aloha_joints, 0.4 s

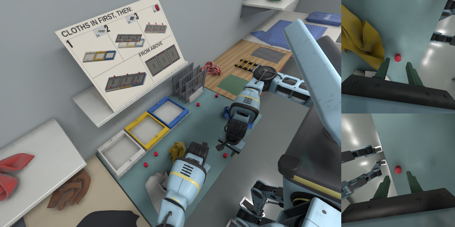R joints 113 9 -101 112 85 -80 13, 347 22 59, -1 -1 -100, 100 1 -1, 45. L joints 113 53 -102 124 82 -81 -17, 400 222 62, -1 1 -100, -100 -1 1, 45. Torso joints 426. Base. Camera 258 446 821, 50 -41 -76, -71 -70 -9
[1.978, 0.917, -1.777, 2.172, 1.435, -1.408, -0.291, 0.40, 1.974, 0.160, -1.771, 1.960, 1.476, -1.399, 0.232, 0.41, 0.426, 0.000, 0.000, 0.000]

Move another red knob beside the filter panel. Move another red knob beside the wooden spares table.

[1.940, 0.932, -1.792, 2.164, 1.392, -1.374, -0.305, 0.40, 1.940, 0.163, -1.797, 1.949, 1.436, -1.374, 0.228, 0.41, 0.426, 0.000, 0.000, 0.000]
